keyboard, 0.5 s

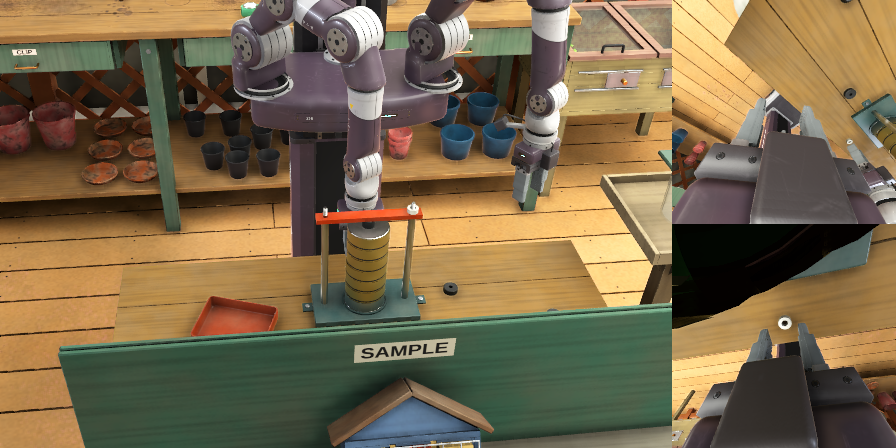R 71 1115 1336, 0 100 0, -99 0 -12, 40. L 432 978 1377, 0 100 -1, -76 -1 -65, 50. Base. Camera 1168, 1 62 79, 100 -2 0

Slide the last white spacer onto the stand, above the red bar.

R> a1 f39
